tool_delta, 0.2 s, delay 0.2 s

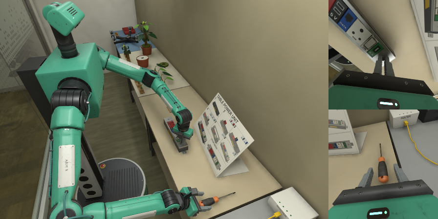R 151 884 425, 79 56 27, 32 -1 -95, 60. L 74 883 785, -2 100 -1, 86 2 -52, 8. Base. Camera 942, -3 62 78, 100 4 0

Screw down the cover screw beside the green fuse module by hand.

R500500500 L503502497500502607492
